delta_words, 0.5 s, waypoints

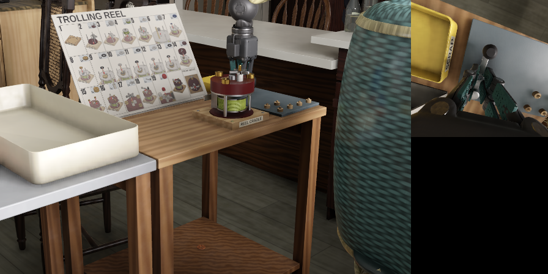R 109 435 1746, 0 100 1, 71 1 -70, 13. Camera 473, 0 33 95, 100 -1 0

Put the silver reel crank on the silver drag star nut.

R left 11 up 120 near 144 tipaway 0 close 6
